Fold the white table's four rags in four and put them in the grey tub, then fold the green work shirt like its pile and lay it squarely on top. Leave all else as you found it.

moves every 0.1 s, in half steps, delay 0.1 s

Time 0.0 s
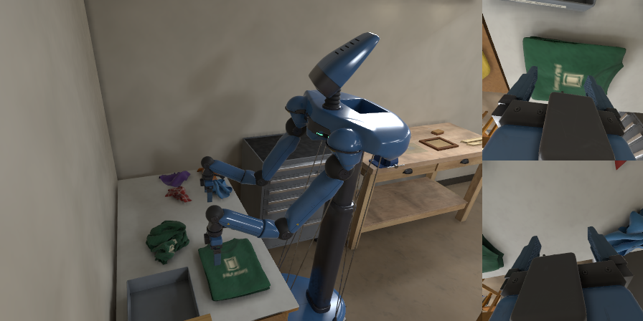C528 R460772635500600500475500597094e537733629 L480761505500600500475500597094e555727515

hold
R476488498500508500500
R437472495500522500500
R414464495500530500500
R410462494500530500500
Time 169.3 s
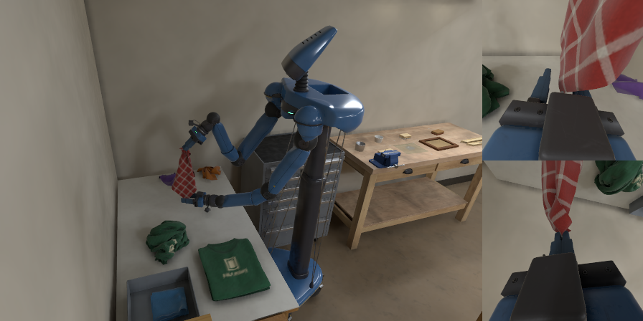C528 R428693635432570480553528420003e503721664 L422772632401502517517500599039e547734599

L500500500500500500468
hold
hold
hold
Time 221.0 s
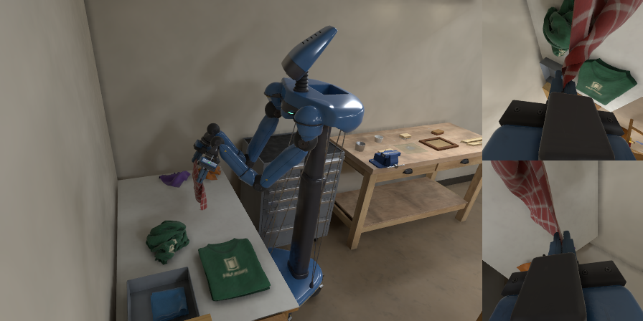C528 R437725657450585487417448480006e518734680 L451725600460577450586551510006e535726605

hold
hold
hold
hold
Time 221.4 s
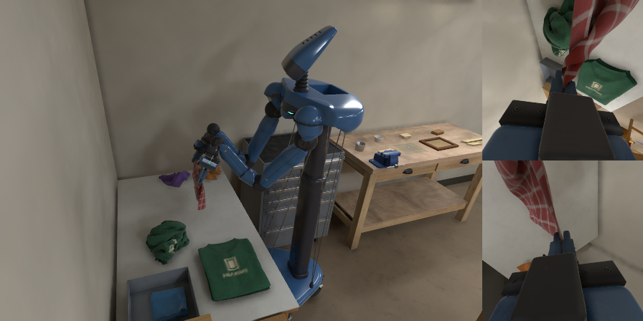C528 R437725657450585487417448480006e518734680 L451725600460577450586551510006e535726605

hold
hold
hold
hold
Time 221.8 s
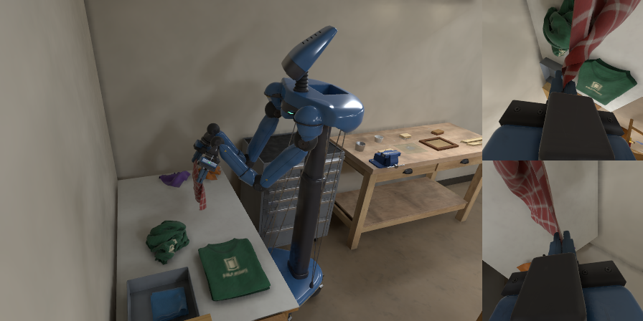C528 R437725657450585487417448480006e518734680 L451725600460577450586551510006e535726605

hold
hold
hold
hold
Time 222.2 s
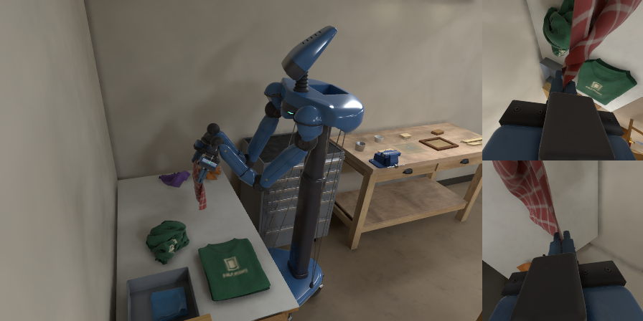C528 R437725657450585487417448480006e518734680 L451725600460577450586551510006e535726605

hold
hold
hold
hold
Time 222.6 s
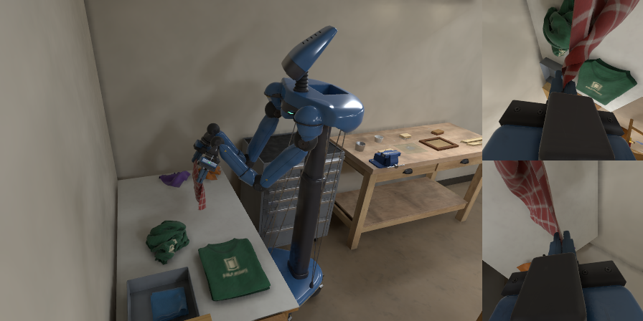C528 R437725657450585487417448480006e518734680 L451725600460577450586551510006e535726605

hold
hold
hold
hold
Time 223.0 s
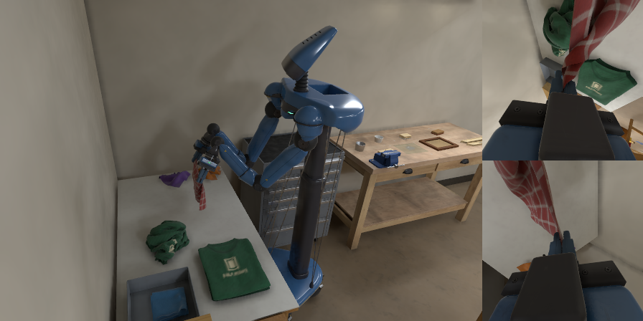C528 R437725657450585487417448480006e518734680 L451725600460577450586551510006e535726605

hold
hold
hold
R460500514501500498500 L463500511504506498500
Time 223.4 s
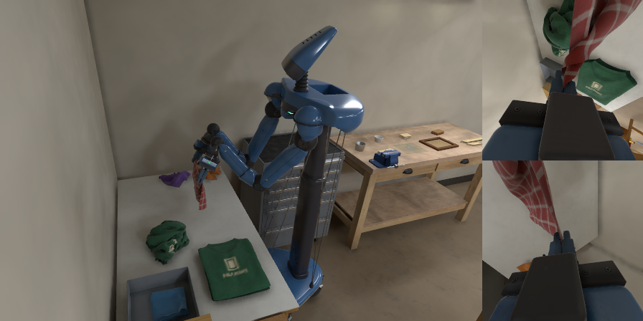C528 R437725657450585487417448480006e518734680 L451725600460577450586551510006e535726605

R423500528502500494500 L427500523507512498500
R420500533502498491500 L422500527508516496500
R435502530502498494500 L435502527508518496500
R458500523502500494500 L455500520507516498500
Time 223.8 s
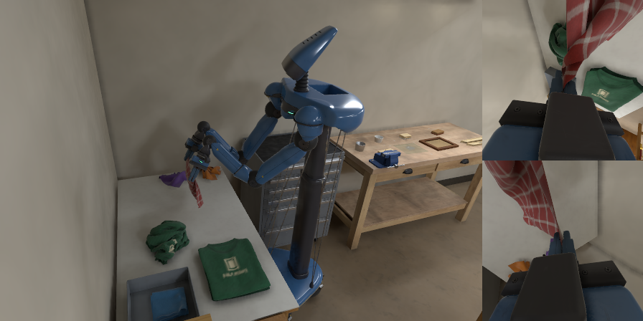C528 R423725663454588488415453478006e509729681 L438725605458580458588548505006e527721606

R480500515502500494500 L479500514507516498500
R501510508 L501512508
R516526505501500498500 L516526505502504501500
R529546508 L529546508
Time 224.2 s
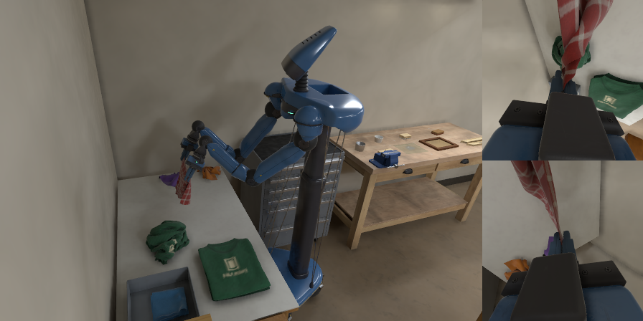C528 R419728666457590489413456477006e504726682 L434728607456582464589547499006e524719606

R535560511 L535560511
R538560510500500497500 L538558510500500497500
R539550509 L541550510501500496500
R544546510501500496500 L542546511502500494500
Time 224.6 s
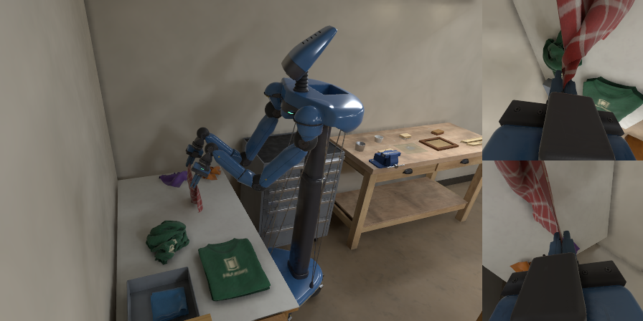C528 R427740668459590489412457477006e514732684 L442740610457583465589546498006e533726605

R545542511502500494500 L544544510502498494500
R545542511502500494500 L545544508502498494500
R545542511502500494500 L547542512501500493500
R547540512502500494500 L548540513501500493500
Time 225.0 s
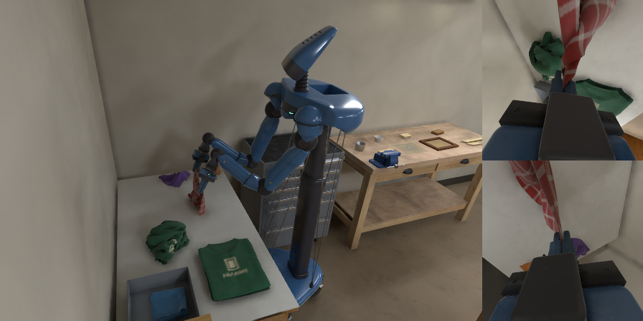C528 R437750670462592490411461477006e525737686 L451750612460585466591542499006e541731603

R548538513501500493500 L550536512502500494500
R551536513501500493500 L550536512502498494500
R551534513502500494500 L550534512501498493500
R551534513502500494500 L551534513501500493500
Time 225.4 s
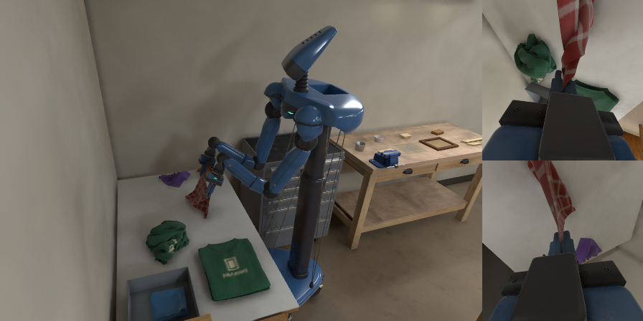C528 R448758673466594491409465477006e536740688 L462758615464587466593538500006e549735602

R551532513502500494500 L553534514502500494500
R556532514502500491500 L554532513502498494500
R556530514501500493500 L554530513503498493500
R556528514502500494500 L556526514502500491500
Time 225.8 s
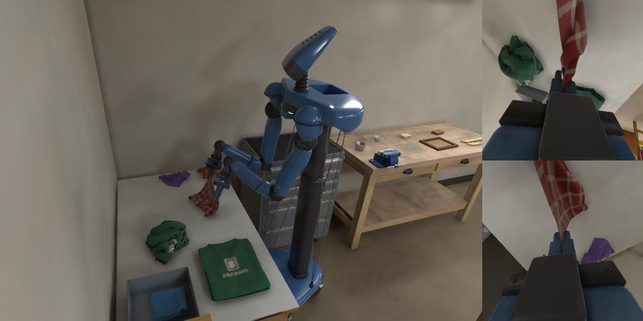C528 R459765676471595492408470476006e547742689 L474765618469589467594534502006e557738600

R557524513503500493500 L556524514501500493500
R558520514502500491500 L558520514502498494500
R557516515501500493500 L558516514502498494500
R557514515501500496500 L558514514502500494500
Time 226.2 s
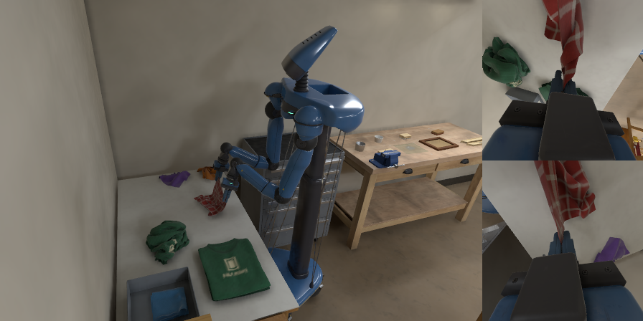C528 R472770679476597493406475476006e559742691 L487770621473591468596529503006e565740597

R558512514502500494500 L558512514502500494500
R560508515502500494500 L560510515501500493500
R557506515501500496500 L558506514501500493500
R535504508 L535502508
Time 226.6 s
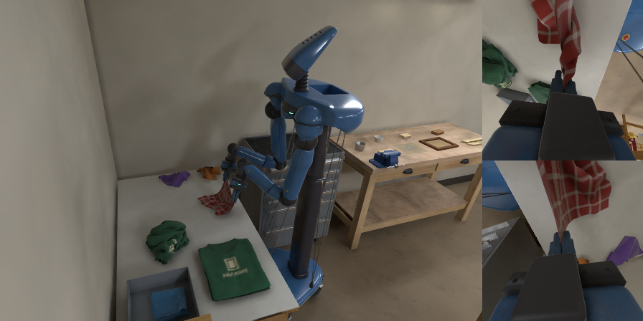C528 R485773683479598495405479476006e571741692 L500773624477592469597525503006e572741594

R512500502501500498500 L512502502
R500500500
hold
hold
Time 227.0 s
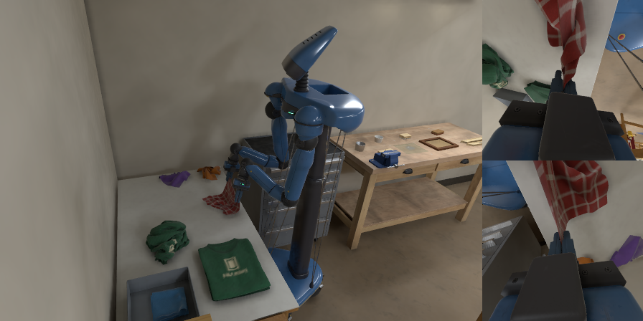C528 R488773683480598495405480476006e575740692 L503773625478593469597524503006e574742593

hold
hold
hold
L500500500500500500534
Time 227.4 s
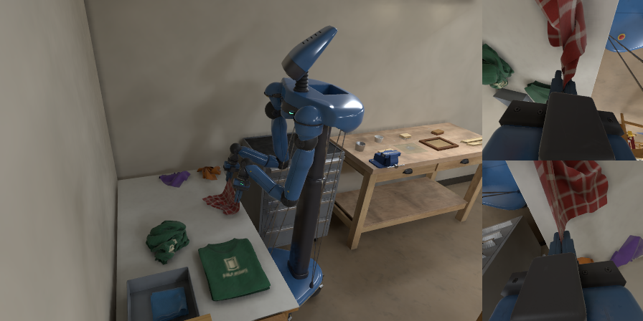C528 R488773683480598495405480476006e575740692 L503773625478593469597524503006e574742593

hold
hold
hold
hold
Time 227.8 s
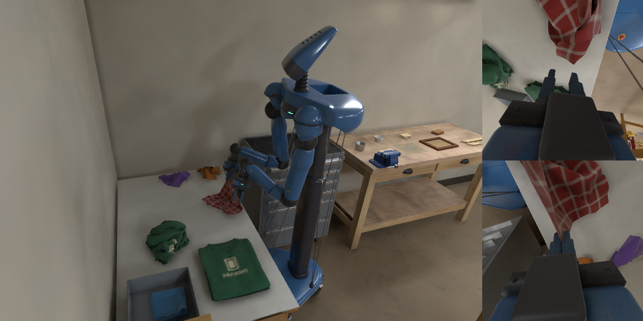C528 R488773683480598495405480476006e575740692 L503773625478593469597524503037e574742593

hold
hold
hold
hold
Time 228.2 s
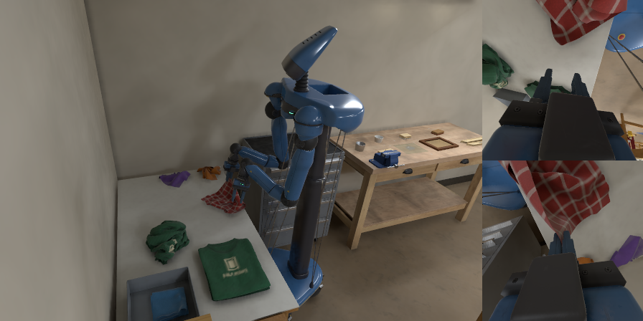C528 R488773683480598495405480476006e575740692 L503773625478593469597524503040e574742593

hold
hold
hold
hold
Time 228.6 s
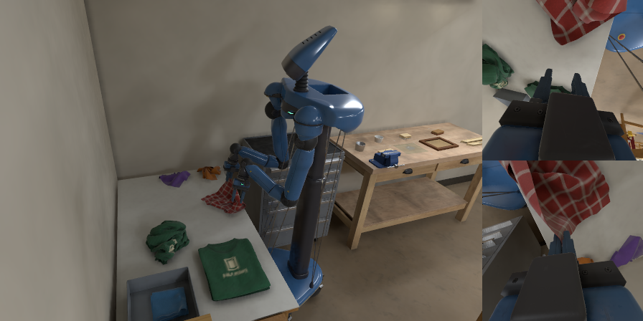C528 R488773683480598495405480476006e575740692 L503773625478593469597524503040e574742593

hold
hold
hold
hold
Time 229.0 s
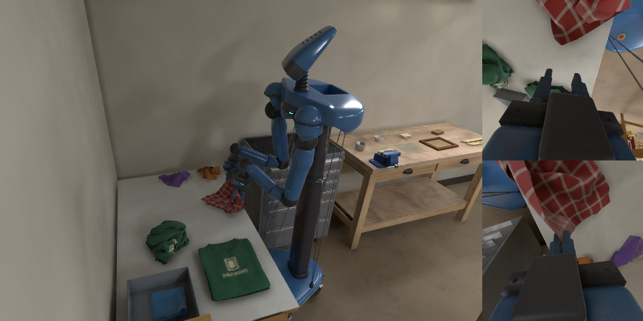C528 R488773683480598495405480476006e575740692 L503773625478593469597524503040e574742593

hold
hold
R488490498496514499500 L500492490506496505500
R475480495493530499500 L501484480511492509500
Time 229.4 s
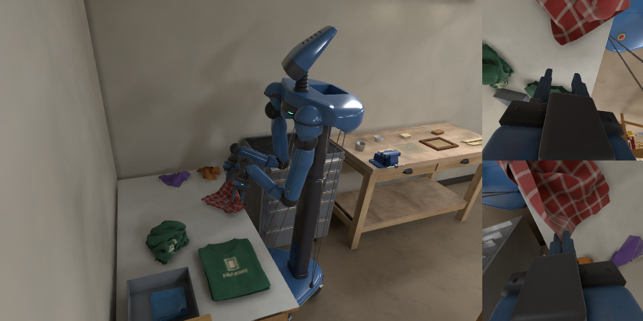C528 R488773683480598495405480477006e575740692 L503773625478593470597524503040e574742593

R471476495493534499500 L499482476512490510500
R471474495492534501500 L499482476512492510500
R471474495492534501500 L496484476512492510500
R471474495493536499500 L496484479514492509500
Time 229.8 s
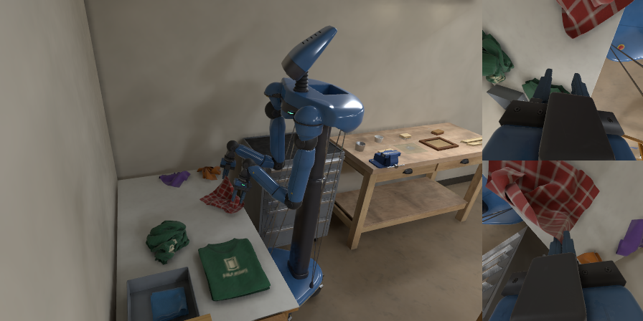C528 R481767682478597494402479504006e568741691 L502769619472593477594531512040e578742589

R469474493491534498500 L495484481514492509500
R468472492490534500500 L494486479512490510500
R468472492492534501500 L492488481512490510500
R468472492492534501500 L493488484512492510500
